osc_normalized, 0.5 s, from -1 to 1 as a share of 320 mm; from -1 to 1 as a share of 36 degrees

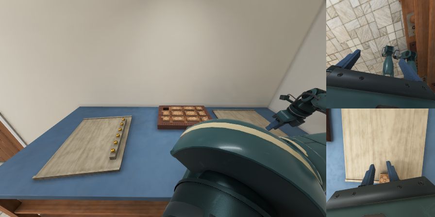R -145 -760 99, 25 -23 -94, -70 -71 -1, 33. L 300 280 148, 1 1 -100, 0 -100 -1, 110. Base. Head -57 30. Camera 78 -76 472, 47 -73 -50, -84 -54 0

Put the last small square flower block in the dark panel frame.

[-0.087, 0.104, -0.050, 0.111, 0.128, -0.324, 0.01, 0.000, 0.000, 0.000, 0.000, 0.000, 0.000, -1.00, 0.000, 0.000, 0.000, 0.000, 0.000]
